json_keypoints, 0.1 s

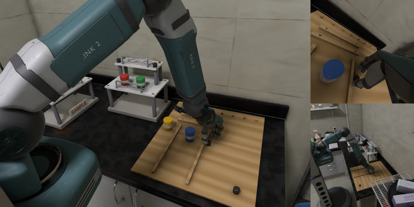R 509 -326 35, -1 1 -100, 79 -61 -1, 32, tips 15 18 126, 24 66 125, 6 66 126. Base. Camera -147 -313 601, 81 24 -53, 25 -97 -6
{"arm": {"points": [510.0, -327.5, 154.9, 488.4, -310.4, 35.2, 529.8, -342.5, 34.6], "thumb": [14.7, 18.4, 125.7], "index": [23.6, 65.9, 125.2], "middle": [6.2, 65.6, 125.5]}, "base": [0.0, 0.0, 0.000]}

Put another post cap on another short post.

{"arm": {"points": [511.8, -329.9, 145.8, 496.4, -317.8, 25.8, 527.3, -341.8, 25.9], "thumb": [14.7, 31.0, 124.1], "index": [23.6, 65.7, 125.3], "middle": [6.9, 65.6, 125.6]}}
